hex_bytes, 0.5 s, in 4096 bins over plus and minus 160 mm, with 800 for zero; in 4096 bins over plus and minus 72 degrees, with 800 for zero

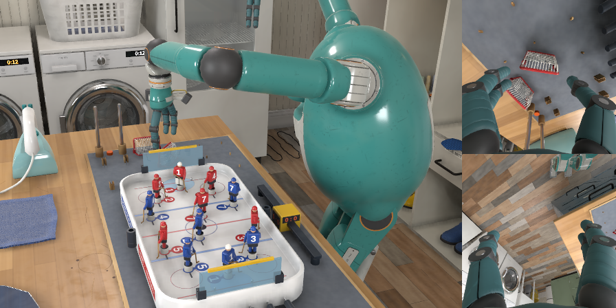R 81 405 1886, -1 100 0, -13 0 -99, 126, tips 0 -75 146, 12 74 147, -12 74 147. L -179 634 1442, 1 100 0, -25 0 -97, 91, tips 0 55 146, 12 -53 147, -12 -54 147. Base. Camera 718, 0 43 90, 100 -1 0

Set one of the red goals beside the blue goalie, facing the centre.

8008008008008008000008008008008008008008008008007F58109958007FF7F75498007E480080082C80080081A800800800800
